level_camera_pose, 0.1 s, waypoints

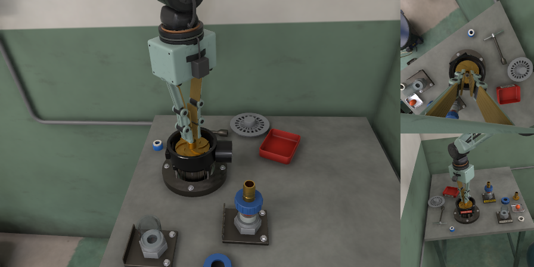R -53 483 635, 0 100 0, 73 0 68, 12. Camera 1426, -4 61 79, 100 6 0
R487621409500600500573500568012

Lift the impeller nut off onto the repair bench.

R487620409500600500530500596000
